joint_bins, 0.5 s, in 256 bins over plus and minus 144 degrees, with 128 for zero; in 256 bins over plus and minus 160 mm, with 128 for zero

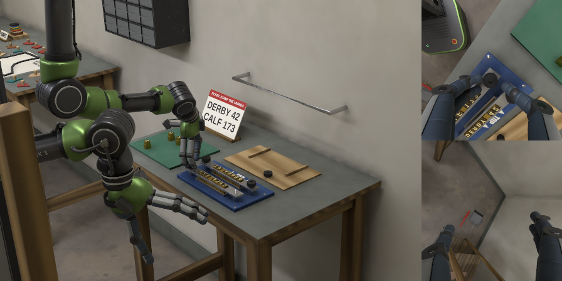R joints 2 -31 134 0 -102 0, 361 -230 229, 67 -2 -74, 74 -2 67, 126, tips 0 -75 146, 12 74 147, -12 74 147. L joints 39 -15 96 -30 -51 -129, 312 462 53, 1 1 -100, 24 97 1, 33, tips 0 26 145, 12 -25 146, -12 -25 147. Torso joints 825. Base. Camera 548 -1250 888, -10 91 -41, 100 9 -4

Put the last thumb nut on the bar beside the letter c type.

128 128 128 128 128 128 255 128 128 128 128 128 128 128 128 128 120 138 121 119 100 163 67 128 128 128 128 128 128 128 128 128 128 128 128 128
